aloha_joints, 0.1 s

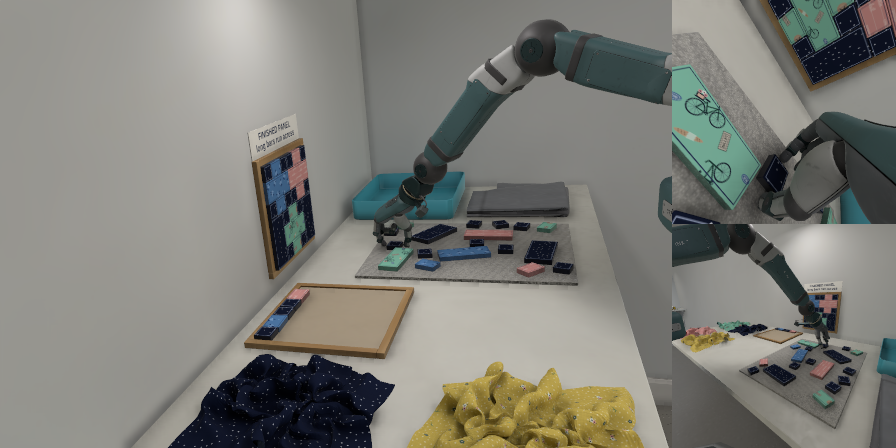R joints 46 63 75 1 -27, 548 -510 24, -12 -27 -95, 91 -42 0, 28, tips 15 17 125, 15 76 125, 6 44 74. Torso joints 664. Base. Camera 685 837 518, 0 -95 -30, -99 3 -10
[0.804, 1.103, 1.312, 0.023, -0.478, 0.29, 0.015, 0.017, 0.125, 0.015, 0.076, 0.125, 0.006, 0.044, 0.074, 0.664, 0.000, 0.000, 0.000]

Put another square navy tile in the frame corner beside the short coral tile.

[0.804, 1.102, 1.312, 0.023, -0.478, 0.21, 0.015, 0.023, 0.125, 0.015, 0.072, 0.125, 0.006, 0.044, 0.074, 0.664, 0.000, 0.000, 0.000]
